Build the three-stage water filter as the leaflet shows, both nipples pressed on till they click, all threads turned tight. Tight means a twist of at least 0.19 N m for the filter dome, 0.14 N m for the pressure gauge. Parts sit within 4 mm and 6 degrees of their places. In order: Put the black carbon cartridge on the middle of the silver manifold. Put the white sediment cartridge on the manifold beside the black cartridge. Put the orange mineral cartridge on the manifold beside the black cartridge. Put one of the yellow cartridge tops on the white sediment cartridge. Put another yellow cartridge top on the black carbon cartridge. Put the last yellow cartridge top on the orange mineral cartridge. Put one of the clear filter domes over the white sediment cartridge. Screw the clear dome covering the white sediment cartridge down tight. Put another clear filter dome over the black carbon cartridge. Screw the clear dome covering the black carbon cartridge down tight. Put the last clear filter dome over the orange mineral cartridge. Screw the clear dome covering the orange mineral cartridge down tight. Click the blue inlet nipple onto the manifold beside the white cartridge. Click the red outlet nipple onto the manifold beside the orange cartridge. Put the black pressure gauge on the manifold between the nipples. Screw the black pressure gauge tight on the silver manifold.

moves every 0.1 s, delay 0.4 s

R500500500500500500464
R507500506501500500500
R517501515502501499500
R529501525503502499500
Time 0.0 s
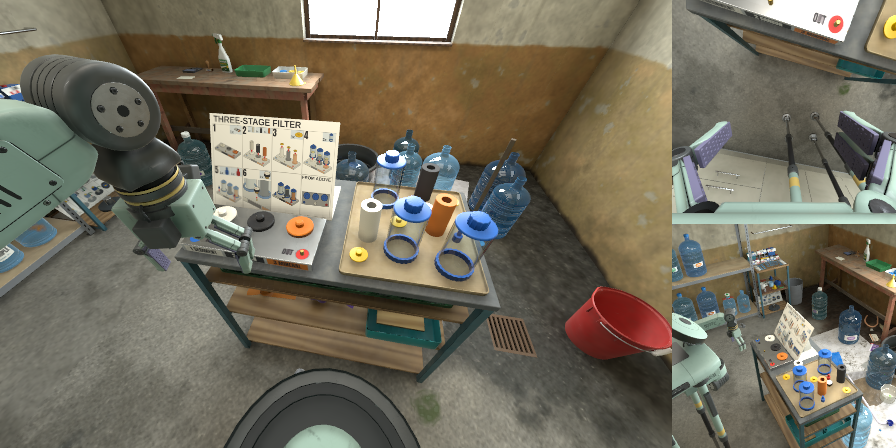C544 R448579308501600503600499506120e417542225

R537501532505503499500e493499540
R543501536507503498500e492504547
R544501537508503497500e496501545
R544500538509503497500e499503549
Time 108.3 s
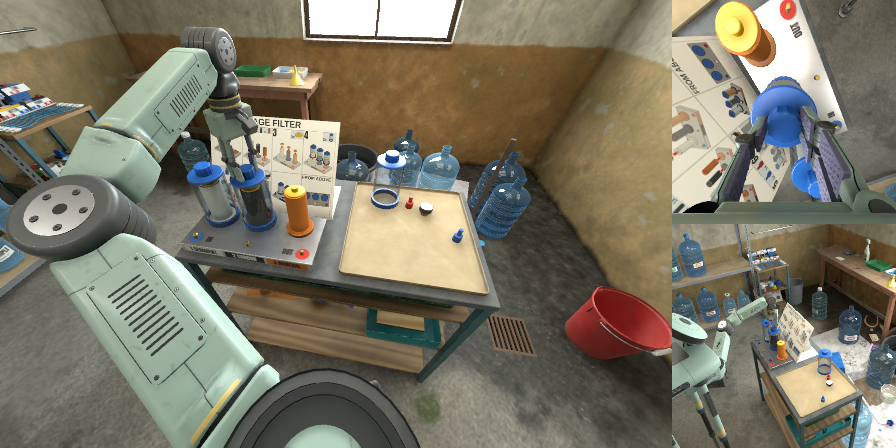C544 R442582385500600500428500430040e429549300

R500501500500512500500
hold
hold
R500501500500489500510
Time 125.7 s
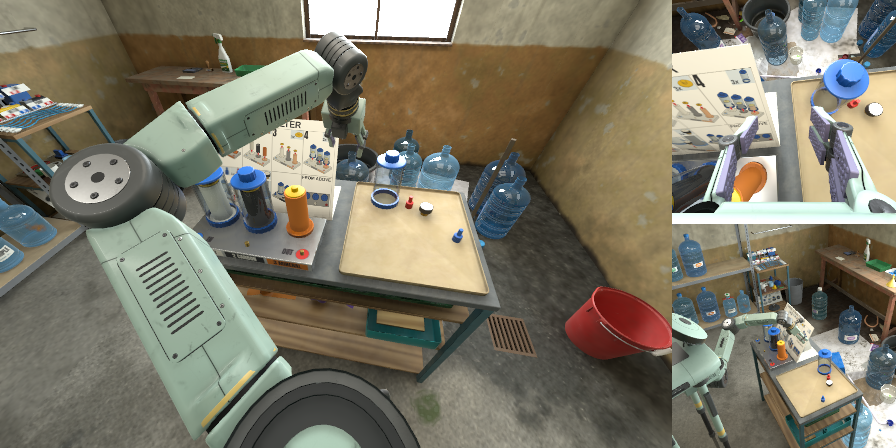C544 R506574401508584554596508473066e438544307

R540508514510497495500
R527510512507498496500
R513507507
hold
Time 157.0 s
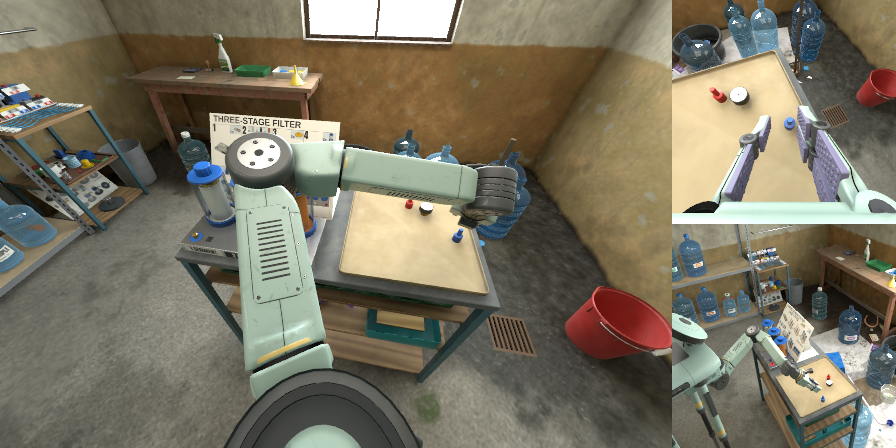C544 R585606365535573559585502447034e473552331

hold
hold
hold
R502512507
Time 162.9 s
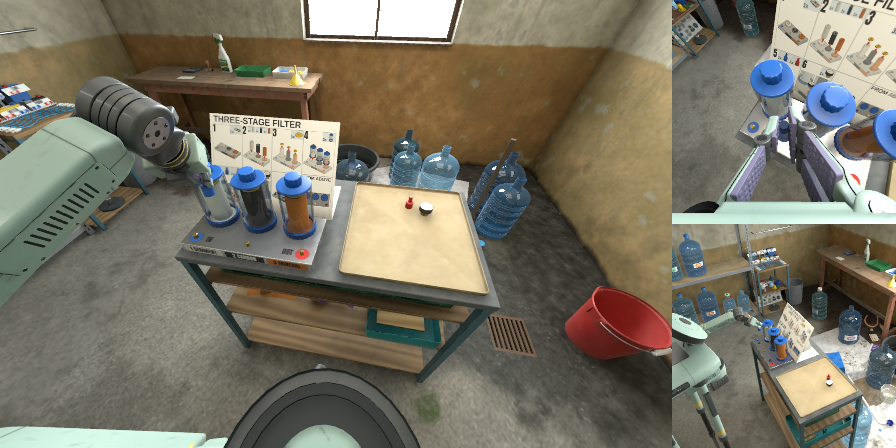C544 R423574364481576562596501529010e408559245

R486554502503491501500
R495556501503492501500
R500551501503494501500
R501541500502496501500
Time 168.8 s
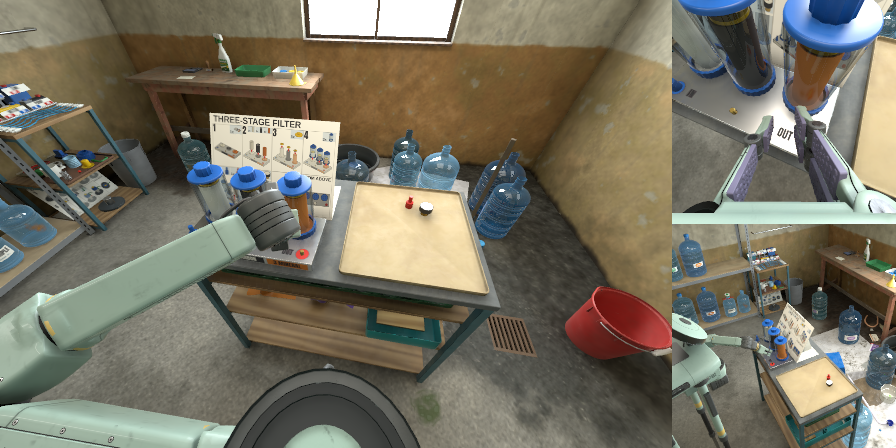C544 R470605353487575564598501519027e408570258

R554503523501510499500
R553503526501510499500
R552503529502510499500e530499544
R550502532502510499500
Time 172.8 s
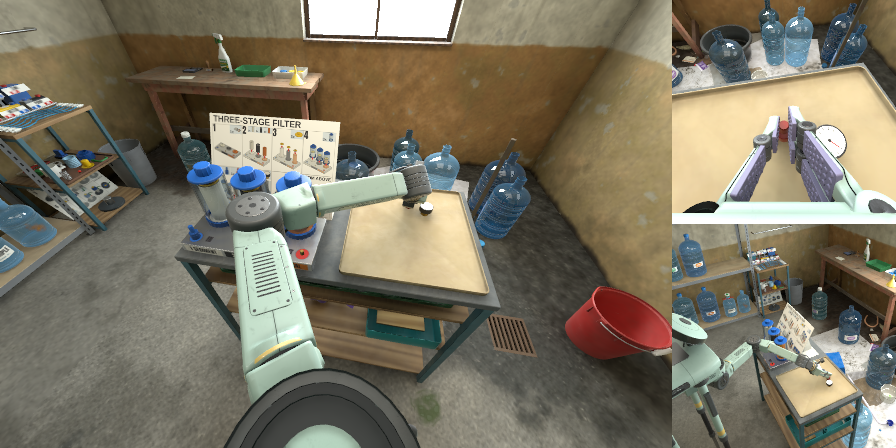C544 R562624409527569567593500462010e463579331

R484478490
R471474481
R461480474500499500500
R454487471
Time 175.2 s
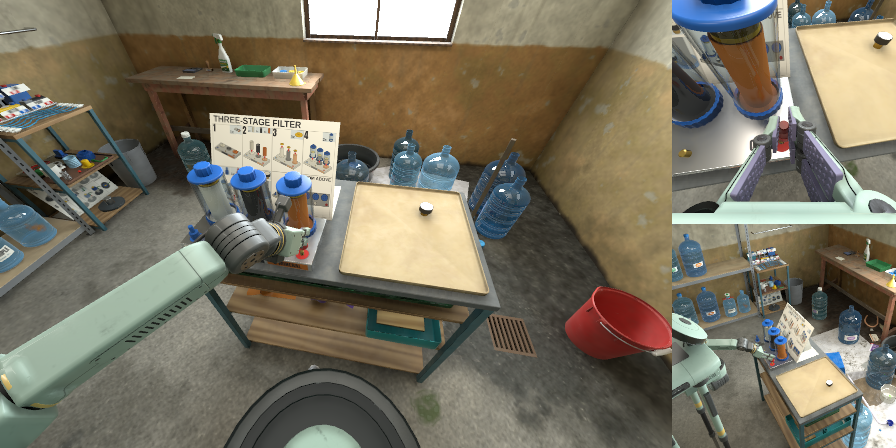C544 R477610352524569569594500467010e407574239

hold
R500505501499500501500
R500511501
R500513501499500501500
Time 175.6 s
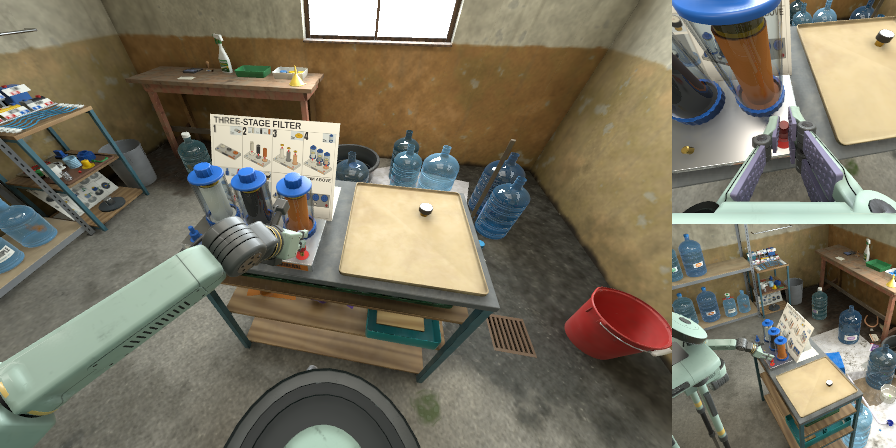C544 R476611352524569569594500467010e407575238

R500512500
R500511500
R501511501
R501506500
R500504500
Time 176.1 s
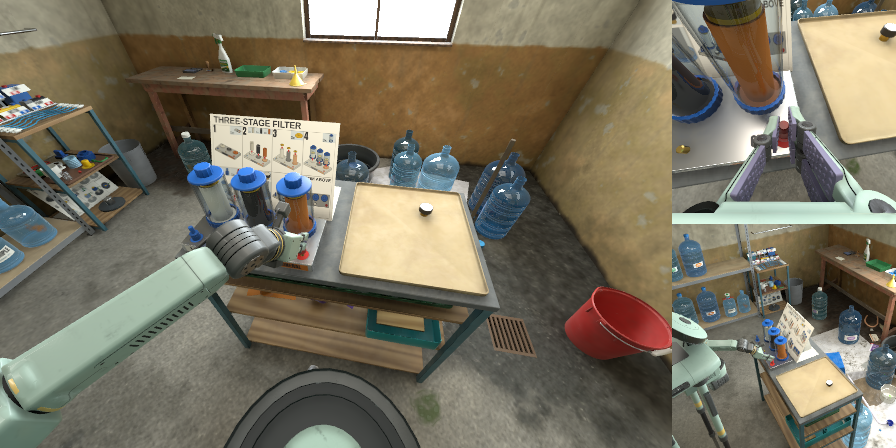C544 R476615352523570568594501467010e407576239

hold
hold
R500509501498500501500
R501513502497500501500
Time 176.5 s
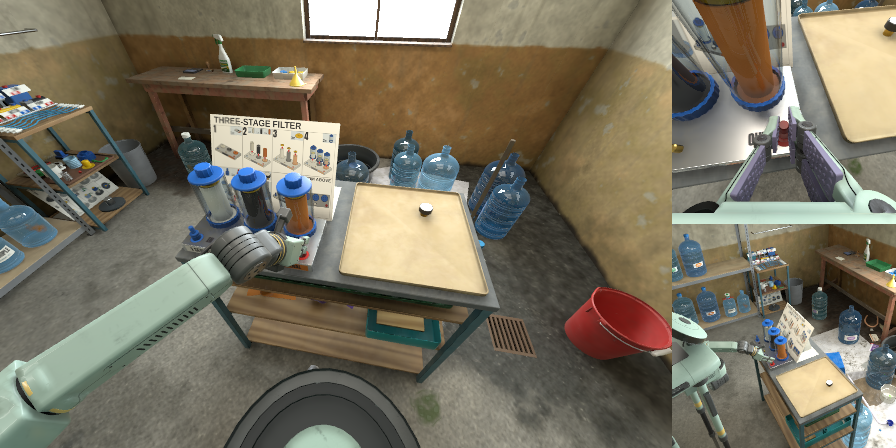C544 R476618352523569568594501467010e407578239

R501518503496500501500
R501522504495500501500
R501522504
R501522504
hold
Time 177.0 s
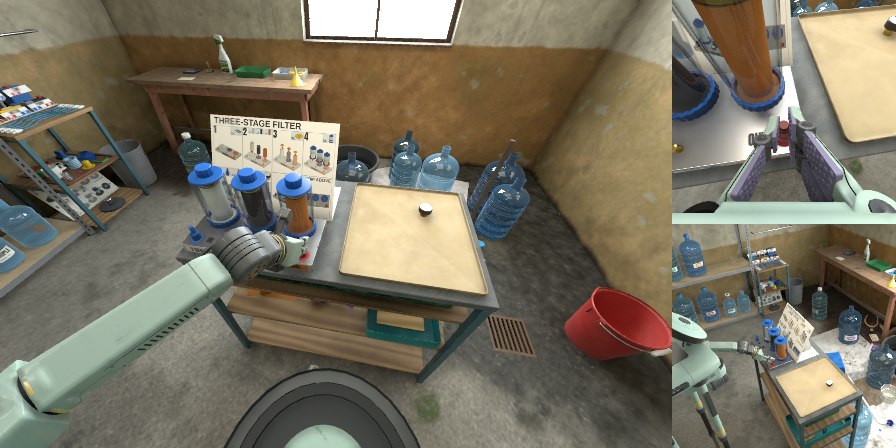C544 R476618353523569568594502467010e407578240

hold
R500510502498499500500
R499499500500499499500
R500497500
hold
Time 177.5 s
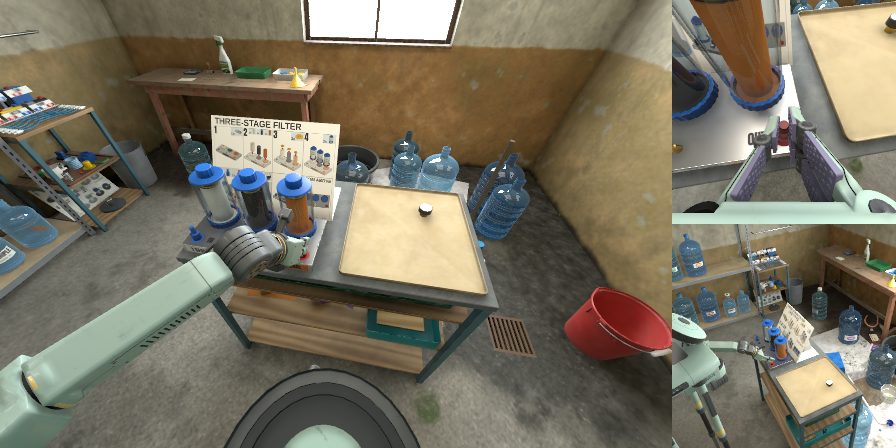C544 R476618353523570568594502467010e407578241

hold
R500497500501500500524
hold
R500499500501500500500
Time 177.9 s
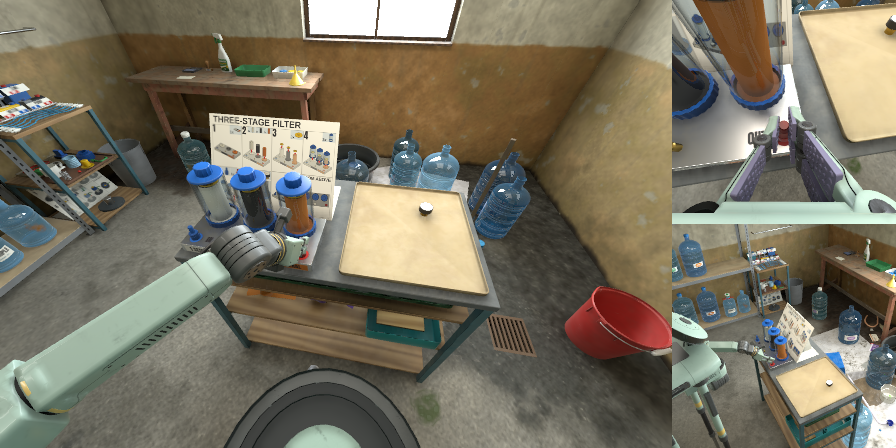C544 R476618351523570567595501467010e407578239

R500501500
hold
hold
hold
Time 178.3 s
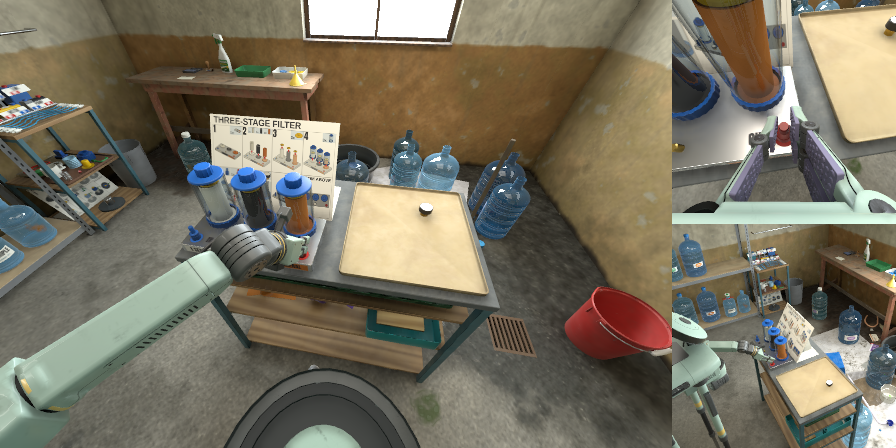C544 R476617352522570568595501467019e407578239

hold
R503488502
R509476504e499480511
R523475510
R537483516501501499500
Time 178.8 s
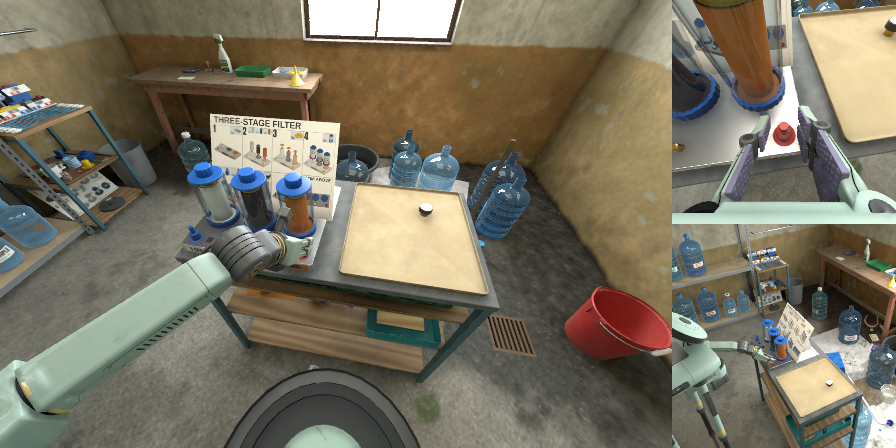C544 R476617352523570568595501467034e407578239

R547493521
R550499522501501499532
R550503522501500500500
R551503522502500499500
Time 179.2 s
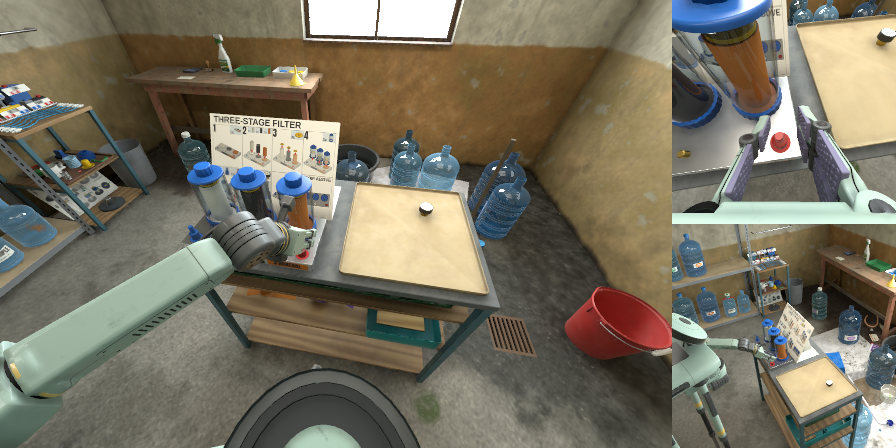C544 R480610354522570568595501467034e407572244

R550503521e522501562
R550503522502501499500e528499560
R550504521e532498557
R550504521
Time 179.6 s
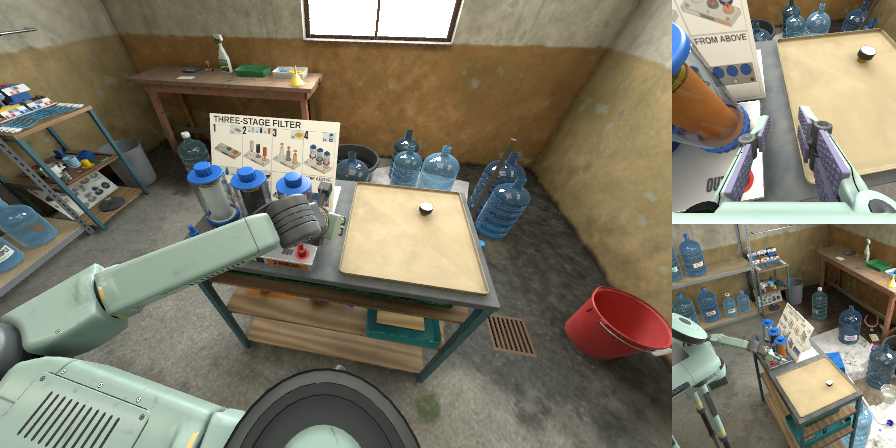C544 R500608362524569569594501466039e410570271

R549503521501500499500
R550503522502500499500
R551503522502501499500
R551503522e543502538
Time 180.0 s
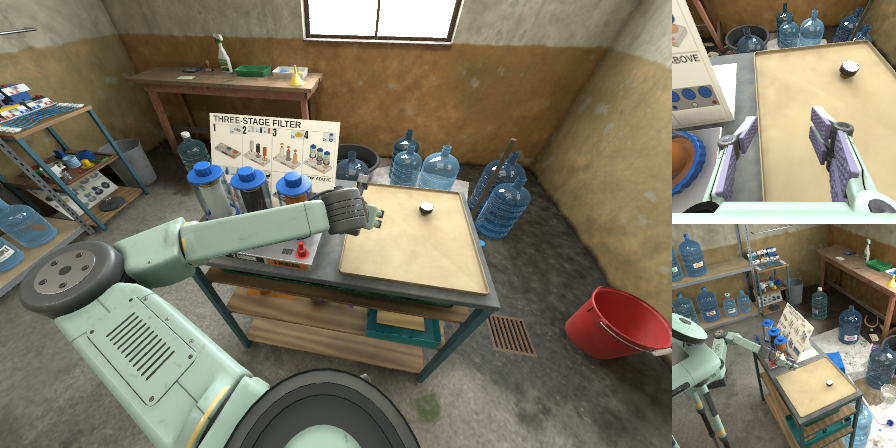C544 R521609371525567570594501466066e421570296

R550504522501501499500e546500534
R549504522
R547505522502500499500
R543506521
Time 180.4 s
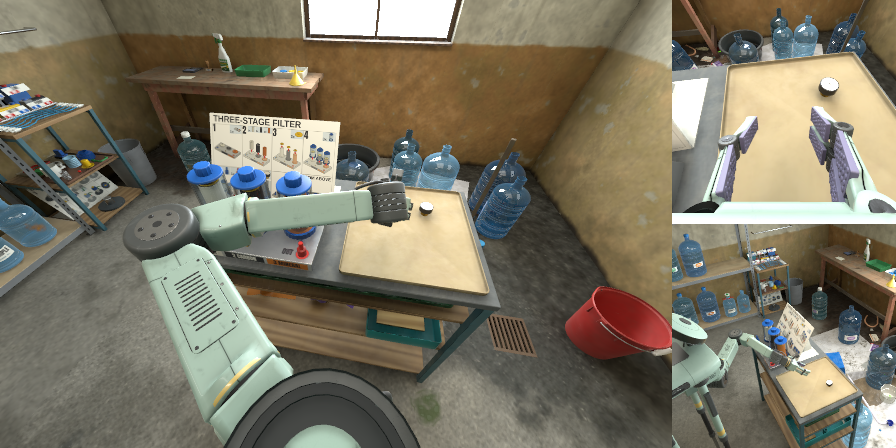C544 R541610380526566571594500466066e438571315

R533509518
R520511513501501500500
R509508508
R502504503
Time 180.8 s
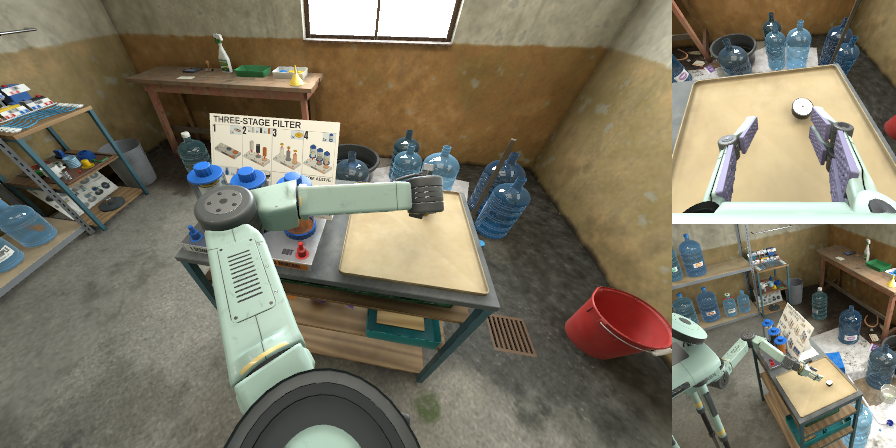C544 R562612389527565572594500465066e456572328

hold
hold
R501512506
R503522511500500499500
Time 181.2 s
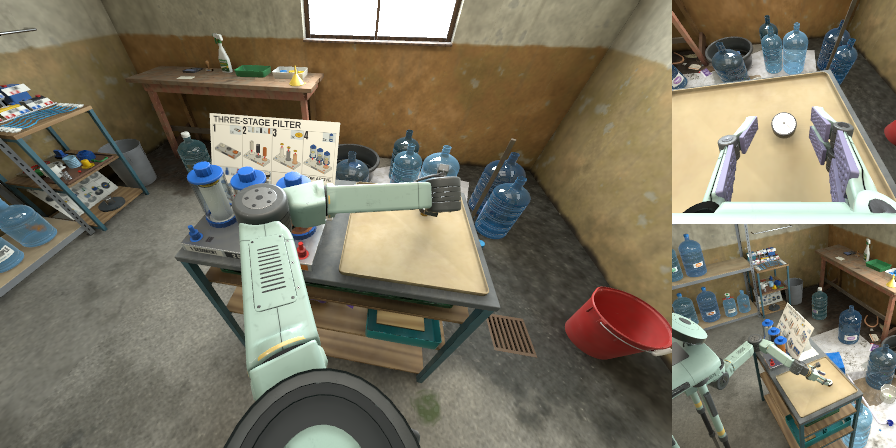C544 R572616394527564572594500465066e467575332

R504527512
R503521509
R502511505
R501504502
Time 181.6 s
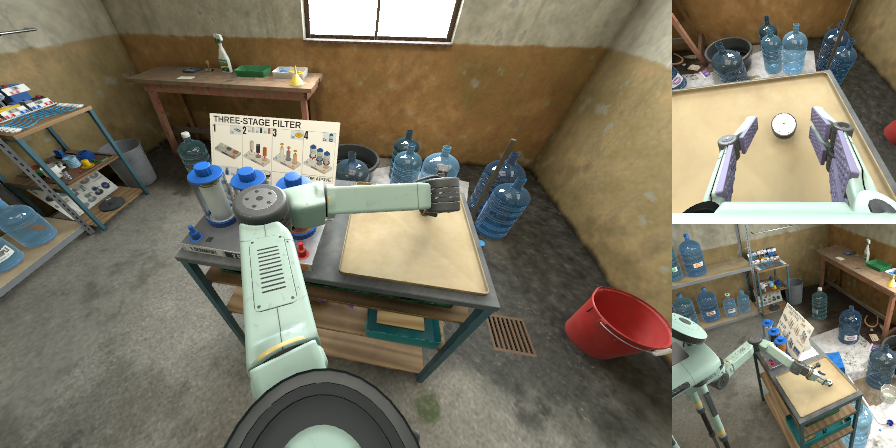C544 R572617395527563572593500464066e467576333

hold
R500500500500500500472
hold
hold
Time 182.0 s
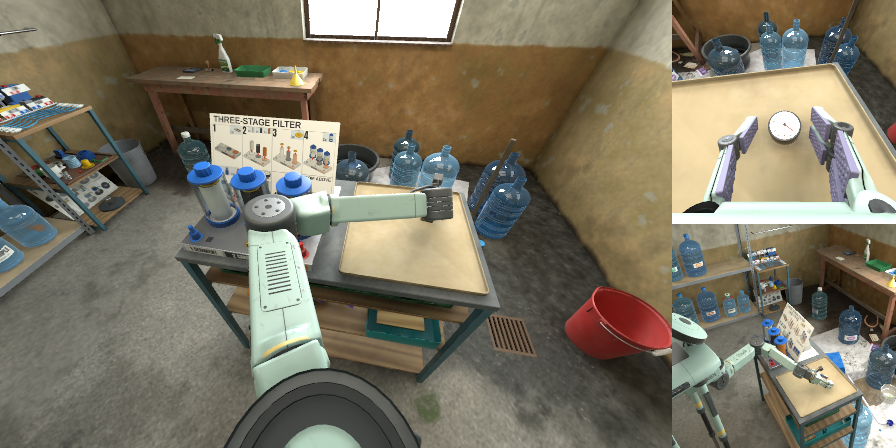C544 R573626399528563572593499464066e469582333

hold
hold
hold
R500500500500500500494
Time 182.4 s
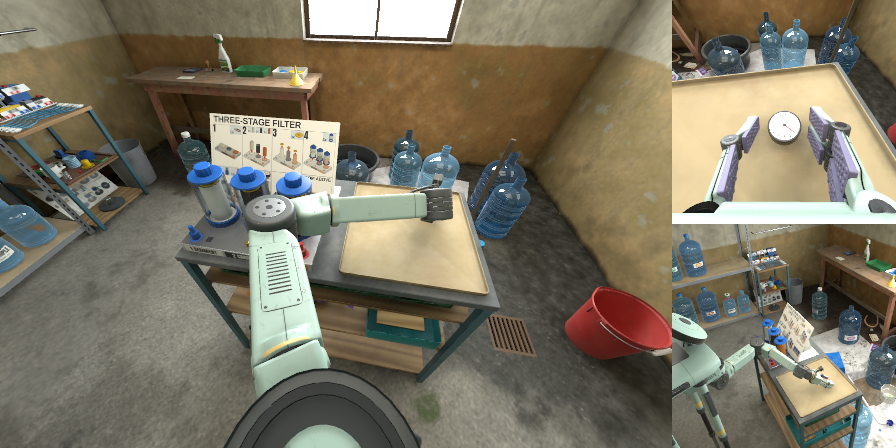C544 R573626399528563572593499464059e469582333

hold
hold
hold
hold
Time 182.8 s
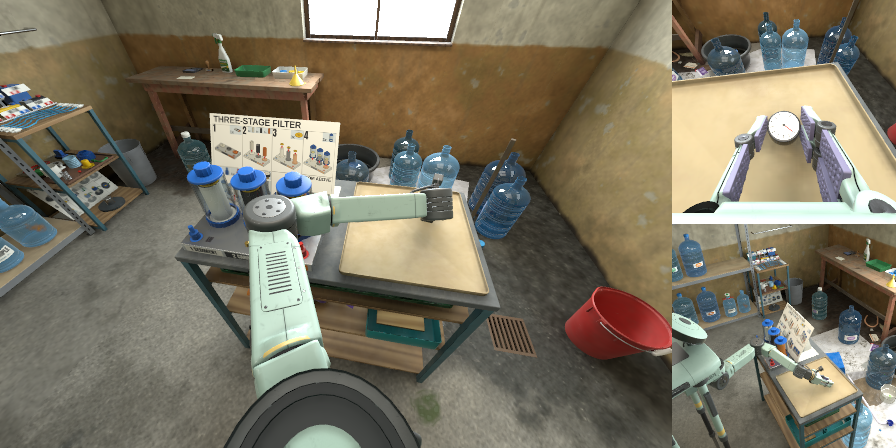C544 R573626399528563572593499464041e469582333

R500486500500499500500e502488501
R500471500499497500500
R499454499499496500500
R497447498499496500500
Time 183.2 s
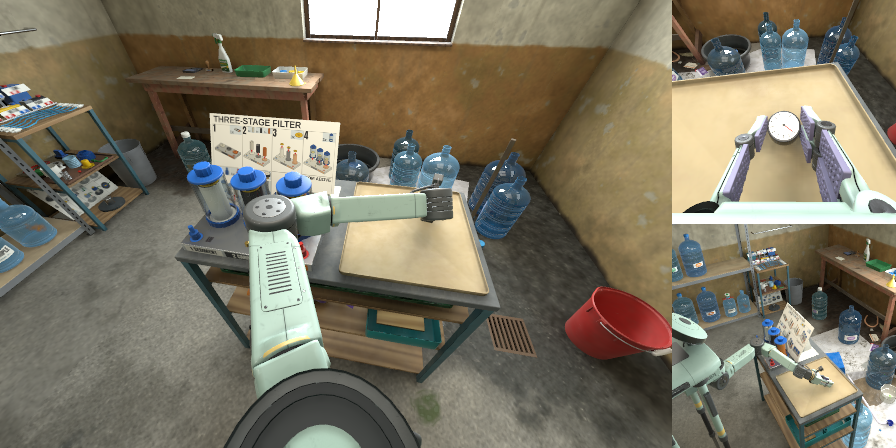C544 R573626399528563572593499464041e469582333

R493443495499495500500
R488445489498494500500
R479452481498494500500e490470492
R472460474498494501500e481472488
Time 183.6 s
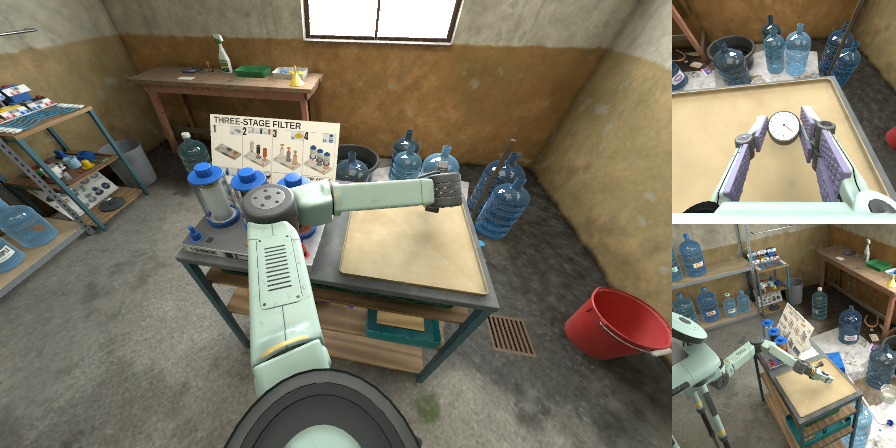C544 R573617399526564572595499467041e470576333

R465471468499493501500
R461480464499493500500
R458491463499493500500
R456496462498493501500
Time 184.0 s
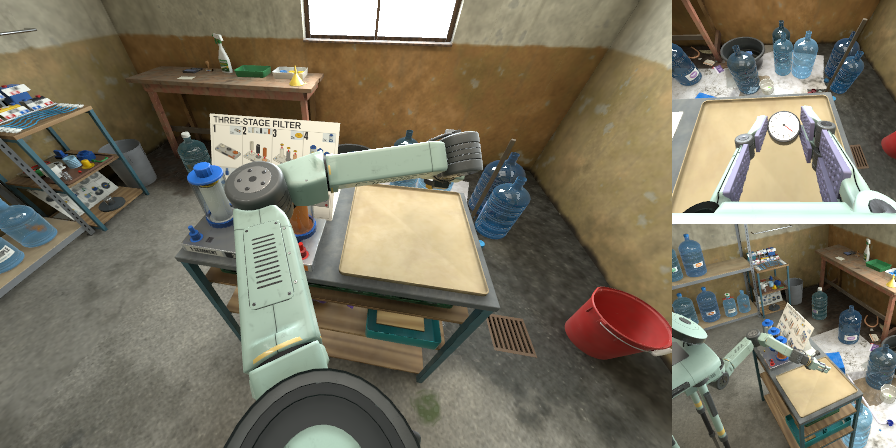C544 R567592393520566573597498475041e468563332

R455499464498494501500
R454499466499494501500
R451499468499493500500
R450498471499493500500
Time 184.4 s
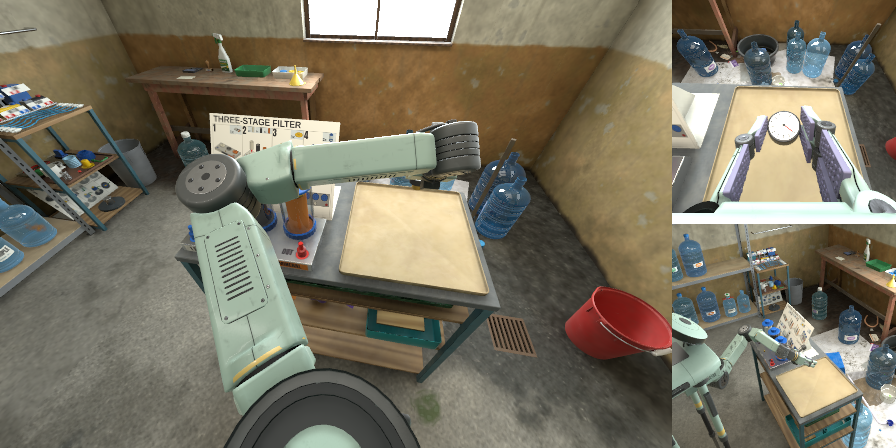C544 R551585379513566574599498484041e456557325

R447498474499493501500
R445498477499493501500
R445499481499493500500
R442499484500493500500
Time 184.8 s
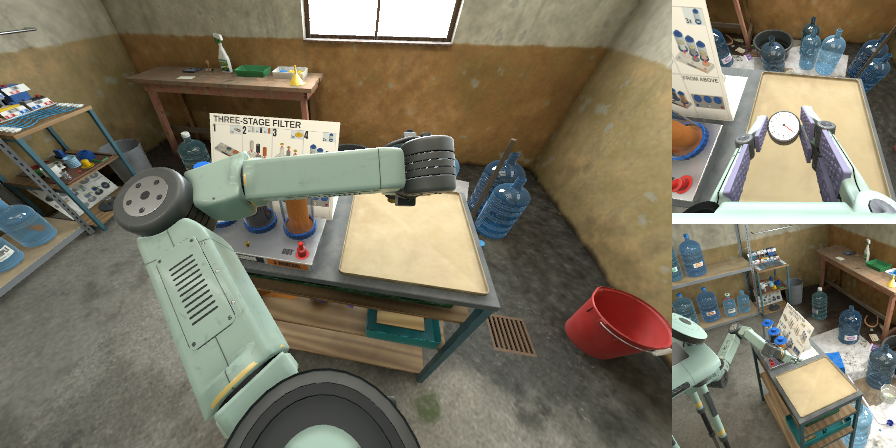C544 R532584365506567574600498493041e441556315

R442498488500493500500
R441498491500493501500
R441498495500493501500
R441498499500493501500
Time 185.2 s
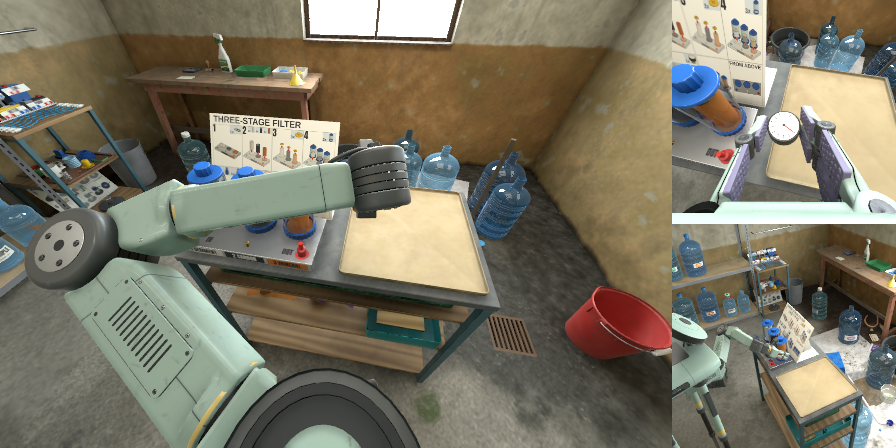C544 R512583357500568573600499501041e425559299

R441497503501493500500
R442498505501494500500
R441500507501494501500
R443503509501494501500
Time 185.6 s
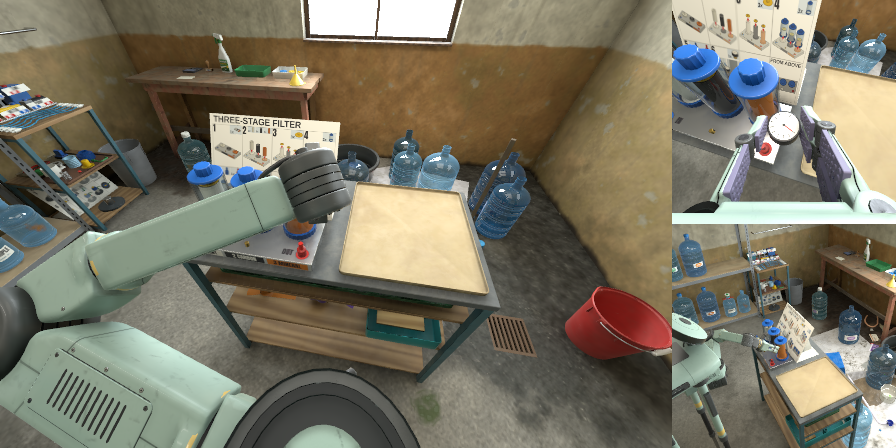C544 R486582353492568573599500511041e412567278

R445511509501493501500
R449520509502492500500
R458533507502492500500
R467544506502493501500
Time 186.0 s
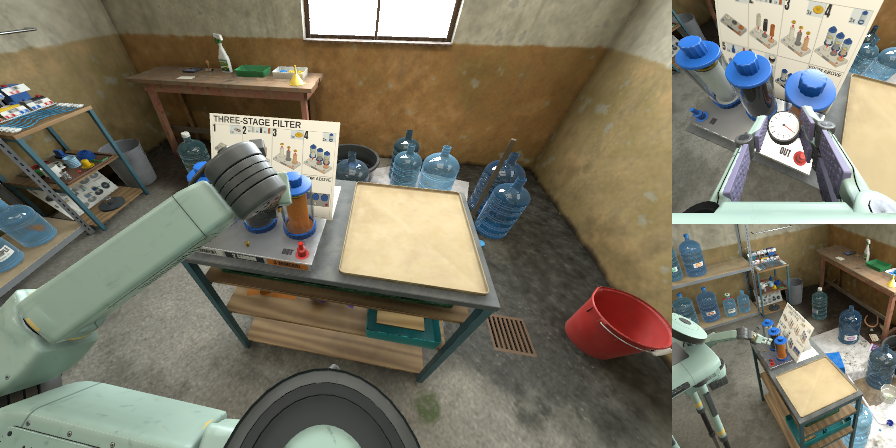C544 R462582355486567573598500519041e407576260

R480550503502494501500
R489551501502494501500
R497542500501495500500
R501529500
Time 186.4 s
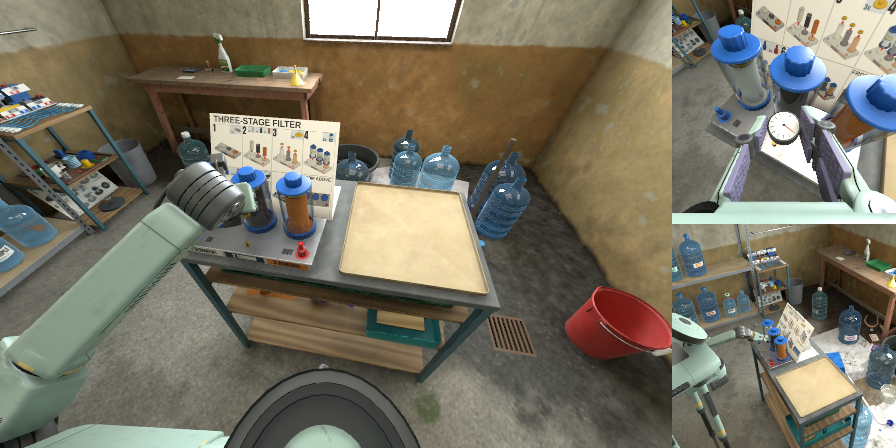C544 R443591359478565572596499529041e407587249

R501515500500499500500
hold
hold
hold
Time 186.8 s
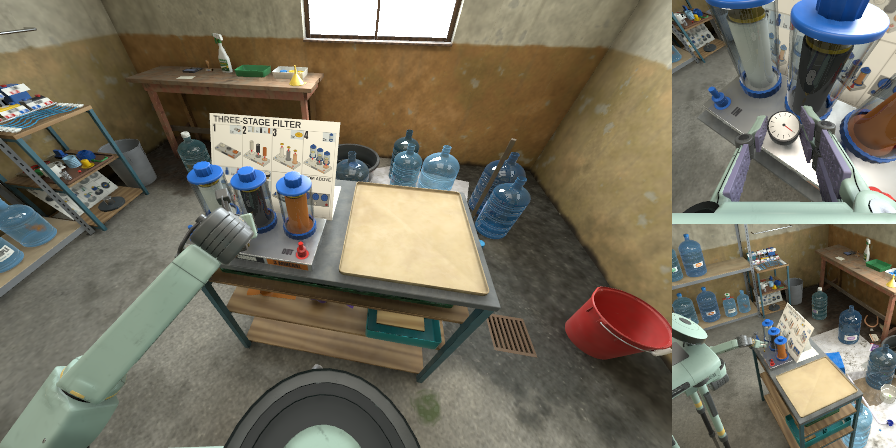C544 R438609359473564572593499536041e410600243

R500504500500500501500
R499508499
R500510499500500501500
R500509499
R500508500
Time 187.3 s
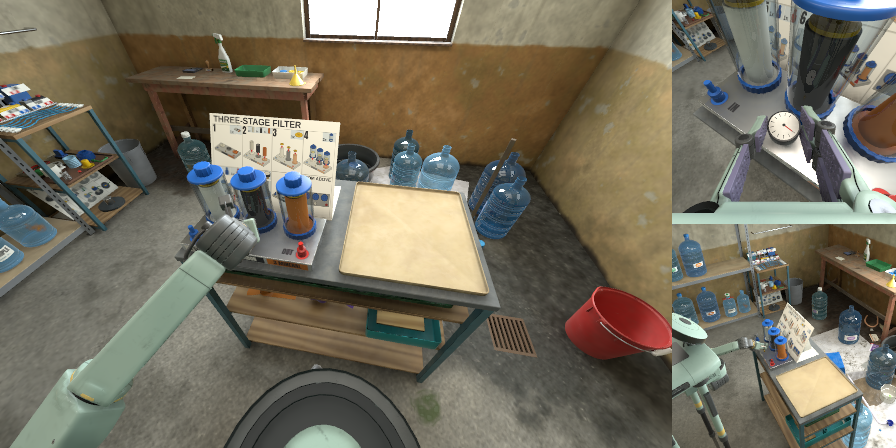C544 R438612359472564572593499537041e410602243

R500508500
hold
R500502500
R500501500500500500500
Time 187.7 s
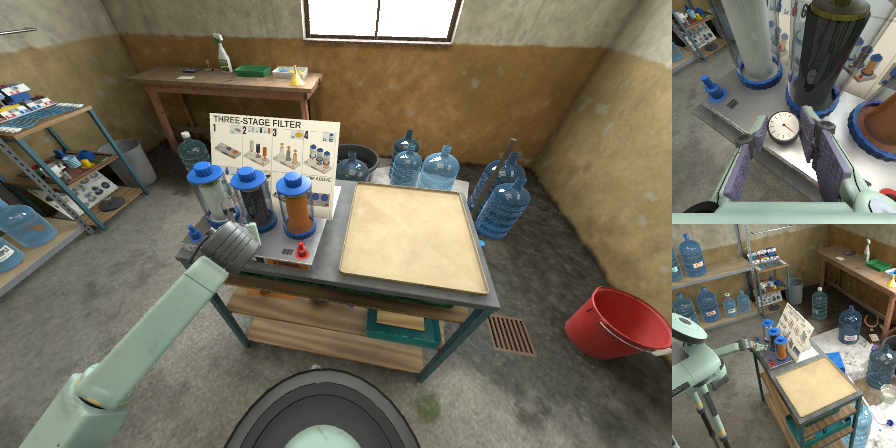C544 R438616359471563572593501537041e411604242

hold
R500501500500501500500
R499501500500507500500
R499500500500514500500
R499500500500518500500
R499501500499519500500
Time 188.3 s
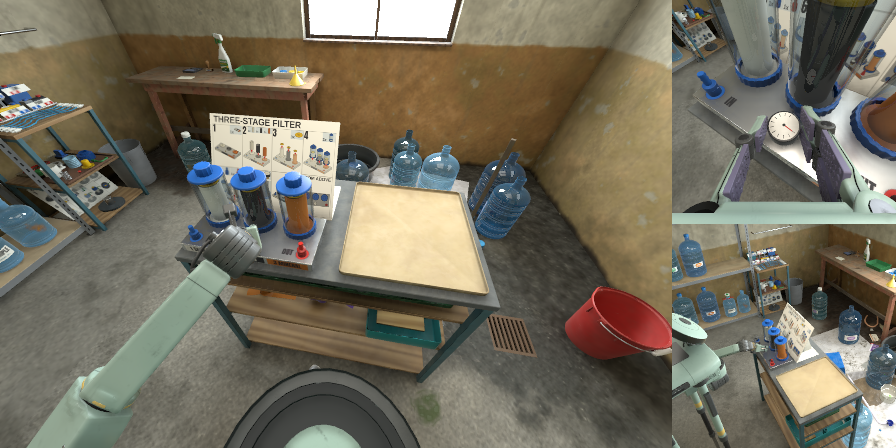C544 R438618359471563572593501537041e411606241

R498501500500520500500
R498501500500520500500
R498501500500520500500
R499501500499520501500
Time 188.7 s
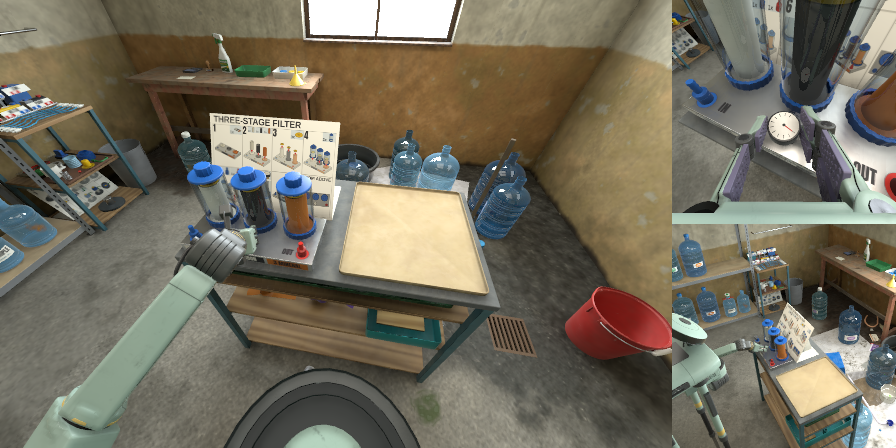C544 R438618359483563576598501521041e412605234

R499501500499520501500
R499500500500520501500
R499500500500520500500
R499500501500520500500
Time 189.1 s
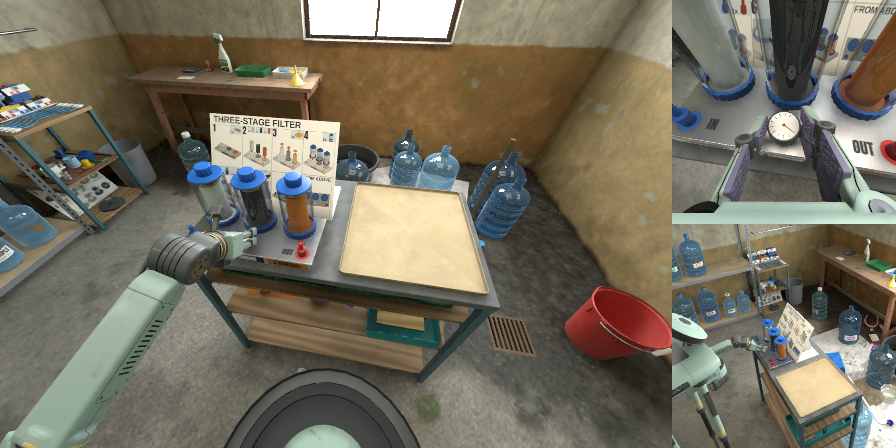C544 R437618359506563578600500492041e412601227

R499500501500520501500
R499500501500520501500
R499500501500520500500
R499500501501520500500
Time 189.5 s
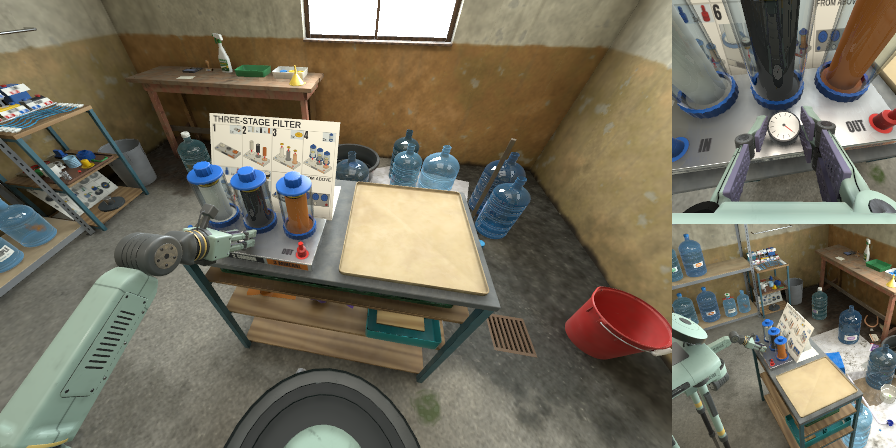C544 R437618359528563573593500464041e412600227

R499500501501519501500
R499500501500517501511
R499500500500510501500
hold
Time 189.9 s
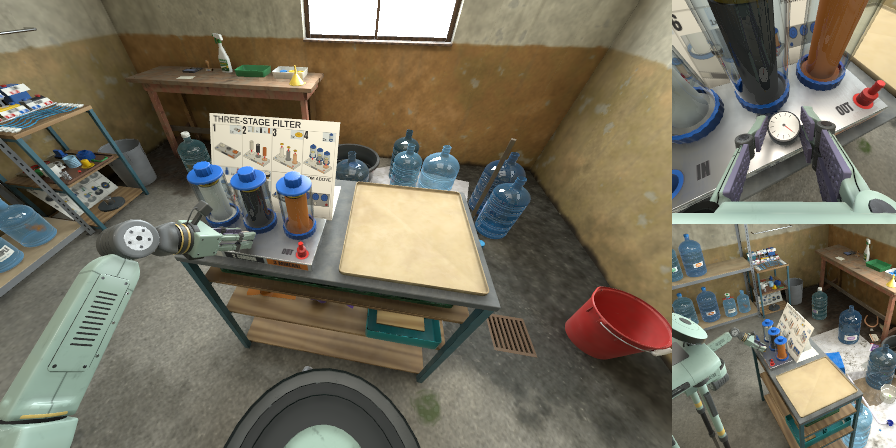C544 R436618359545563563581500442041e411602234

R500501500
R500501500500500501500
R500500501496500506500
R501499501492499511500
